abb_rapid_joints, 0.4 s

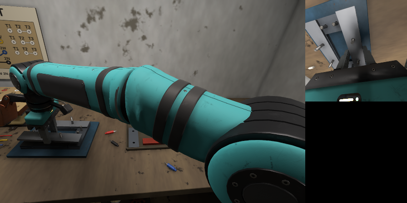R joints -64 26 73 -1 76 -36, 445 784 65, 4 6 -100, -98 -17 -6, 40. Camera 53 405 465, 87 6 -48, 11 -99 7
MoveAbsJ [-64.1,26.3,72.7,-0.8,76.4,-35.6], vmax, fine, tool0;
g_MoveTo 39.9;

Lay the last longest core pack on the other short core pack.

MoveAbsJ [-64.1,28.2,71.5,-0.4,79.8,-35.6], vmax, fine, tool0;
g_MoveTo 0.0;
